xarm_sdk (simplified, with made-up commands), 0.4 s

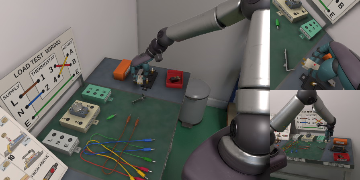R 593 -10 92, 0 1 -100, 66 75 1, 19, tips 16 28 124, 25 61 126, 8 62 125, -10 43 56, -22 41 51. Camera -27 422 696, 62 -40 -67, -57 -82 -4
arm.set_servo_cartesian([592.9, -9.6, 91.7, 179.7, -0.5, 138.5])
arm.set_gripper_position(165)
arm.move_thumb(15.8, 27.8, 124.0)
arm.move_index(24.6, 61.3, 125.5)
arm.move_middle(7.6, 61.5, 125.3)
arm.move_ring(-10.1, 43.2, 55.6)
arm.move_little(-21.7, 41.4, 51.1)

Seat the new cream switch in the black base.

arm.set_servo_cartesian([635.3, -100.4, 85.2, 180.0, -0.2, 124.4])
arm.set_gripper_position(33)
arm.move_thumb(19.3, 57.6, 112.1)
arm.move_index(21.6, 45.5, 119.3)
arm.move_middle(5.7, 45.6, 118.0)
arm.move_ring(-10.3, 43.6, 55.3)
arm.move_little(-21.3, 41.4, 51.2)
